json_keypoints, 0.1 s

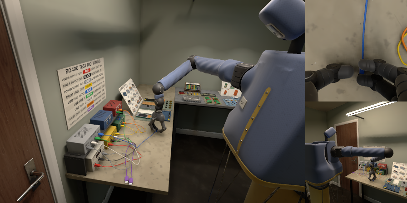R 526 -490 16, 1 0 -100, 85 -52 1, 5, tips 0 -15 158, 15 13 160, -15 12 158. Base. Camera 531 623 739, 4 -92 -38, -100 -6 5
{"arm": {"points": [525.3, -489.3, 136.1, 515.2, -483.2, 16.1, 536.9, -496.4, 16.2], "thumb": [0.0, -15.3, 157.8], "index": [15.2, 13.1, 159.6], "middle": [-15.2, 11.9, 158.3]}, "base": [0.0, 0.0, 0.000]}

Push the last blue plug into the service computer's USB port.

{"arm": {"points": [529.9, -492.5, 135.6, 518.7, -485.5, 15.5, 542.6, -500.0, 15.7], "thumb": [0.0, -15.7, 158.4], "index": [15.2, 14.8, 160.3], "middle": [-15.2, 15.1, 161.3]}, "base": [0.0, 0.2, 0.000]}
